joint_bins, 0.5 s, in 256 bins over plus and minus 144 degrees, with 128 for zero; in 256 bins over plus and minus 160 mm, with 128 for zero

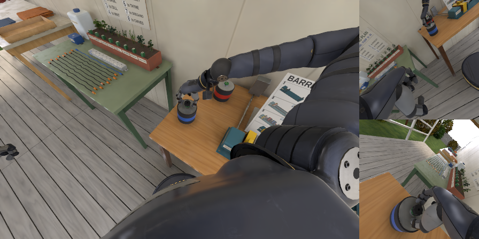R joints 124 69 -140 129 75 -34 20, 428 -221 959, -1 -1 -100, 72 69 -1, 41, tips 15 19 125, 23 75 125, 7 75 125, -10 41 66, -22 39 60. L joints 75 98 -72 112 121 -67 -51, 390 401 1040, 0 0 -100, -50 86 0, 21, tips 17 -22 106, 17 -73 107, 6 -43 74, -10 -40 66, -22 -39 59. Torso joints 710. Base. Camera 112 -29 1407, 47 -22 -85, -43 -90 0

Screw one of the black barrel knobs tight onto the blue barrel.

110 128 149 116 162 115 71 109 128 128 128 128 128 128 128 128 128 128 128 128 128 128 128 128 128 128 128 128 128 128 57 128 128 128 128 128 128 128 128 128 128 128 128 128 128 128 127 128 128 128
